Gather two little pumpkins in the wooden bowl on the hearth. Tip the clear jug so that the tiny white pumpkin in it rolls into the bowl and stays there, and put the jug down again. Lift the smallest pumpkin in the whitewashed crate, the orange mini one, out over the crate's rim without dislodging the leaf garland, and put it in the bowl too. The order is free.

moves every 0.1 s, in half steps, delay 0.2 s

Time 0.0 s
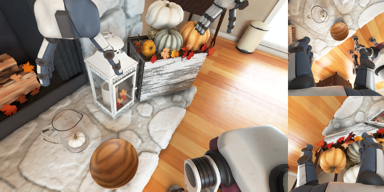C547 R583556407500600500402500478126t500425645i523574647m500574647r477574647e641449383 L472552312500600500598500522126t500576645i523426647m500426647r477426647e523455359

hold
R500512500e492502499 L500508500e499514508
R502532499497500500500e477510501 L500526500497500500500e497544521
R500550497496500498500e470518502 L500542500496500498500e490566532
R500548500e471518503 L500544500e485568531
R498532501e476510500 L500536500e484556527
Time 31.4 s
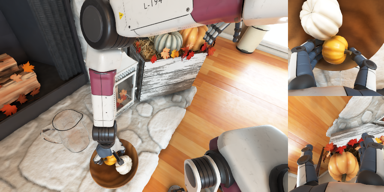C547 R598567411500600500402500478126t500425645i523574647m500574647r477574647e644449385 L479667307500600500422500438070t500545645i523458647m500458646r477457646e484532331

L500438500t500514500i500485500m500485500r500485500
L500426500t500522500i500482500m500479500r500479500
L501416502t500527499i500479500m500479501r500478501
L500418500t500519500r500486501
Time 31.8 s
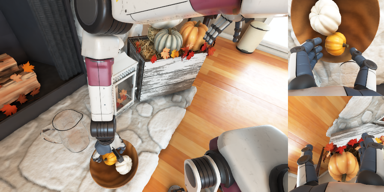C547 R598567411500600500402500478126t500425645i523574647m500574647r477574647e644449385 L479656307500600500422500438086t500552646i523448647m500448647r477448647e481521335

L500440500i500492500r500493500
L500464500i500493499m500494499r500494499
L500484500t500502499
L500494500
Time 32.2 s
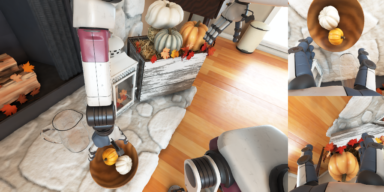C547 R598567411500600500402500478126t500425645i523574647m500574647r477574647e644449385 L479641307500600500422500438126t500574646i523431647m500431647r477430647e480509338

Lr500499500
hold
hold
hold
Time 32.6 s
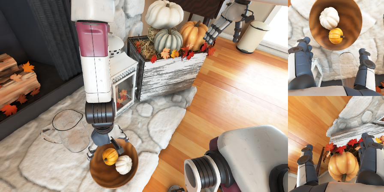C547 R598567411500600500402500478126t500425645i523574647m500574647r477574647e644449385 L479639307500600500422500438126t500575645i523426646m500427646r477426647e480508338

hold
hold
hold
hold
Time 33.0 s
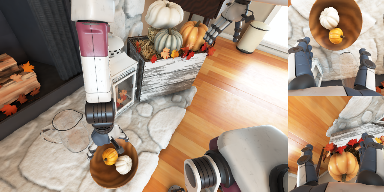C547 R598567411500600500402500478126t500425645i523574647m500574647r477574647e644449385 L479640307500600500422500438126t500575645i523426646m500427646r477426647e480508338

hold
hold
hold
hold
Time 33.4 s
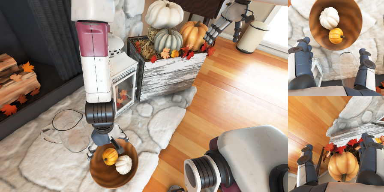C547 R598567411500600500402500478126t500425645i523574647m500574647r477574647e644449385 L479640307500600500422500438126t500575645i523426646m500427646r477426647e480508338

done
